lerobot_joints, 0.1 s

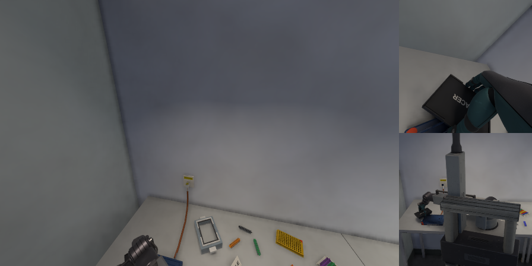R joints -71 82 115 -11 -47 20, 284 663 76, -1 1 -100, 55 84 0, 92, tips 15 -7 123, 21 100 120, 4 100 123, -12 101 119, -28 93 103. Torso joints 705. Base. Camera 37 214 877, 85 41 -34, 43 -90 0
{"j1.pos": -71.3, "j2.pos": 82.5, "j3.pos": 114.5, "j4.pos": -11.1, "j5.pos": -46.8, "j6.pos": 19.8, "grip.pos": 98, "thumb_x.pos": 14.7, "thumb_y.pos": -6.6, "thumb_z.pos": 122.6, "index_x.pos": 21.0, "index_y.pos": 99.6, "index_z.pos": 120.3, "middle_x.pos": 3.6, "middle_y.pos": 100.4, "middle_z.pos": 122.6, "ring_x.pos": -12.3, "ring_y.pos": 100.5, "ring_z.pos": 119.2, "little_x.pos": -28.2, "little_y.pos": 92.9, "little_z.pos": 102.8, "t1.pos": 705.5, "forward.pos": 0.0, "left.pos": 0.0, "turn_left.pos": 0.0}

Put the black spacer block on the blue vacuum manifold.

{"j1.pos": -72.4, "j2.pos": 82.3, "j3.pos": 96.8, "j4.pos": -19.0, "j5.pos": -49.4, "j6.pos": 33.5, "grip.pos": 82, "thumb_x.pos": 13.5, "thumb_y.pos": 26.4, "thumb_z.pos": 122.7, "index_x.pos": 20.7, "index_y.pos": 84.7, "index_z.pos": 123.3, "middle_x.pos": 4.1, "middle_y.pos": 88.0, "middle_z.pos": 122.8, "ring_x.pos": -12.5, "ring_y.pos": 95.2, "ring_z.pos": 120.0, "little_x.pos": -28.2, "little_y.pos": 93.0, "little_z.pos": 102.9, "t1.pos": 705.5, "forward.pos": 0.0, "left.pos": 0.0, "turn_left.pos": 0.0}
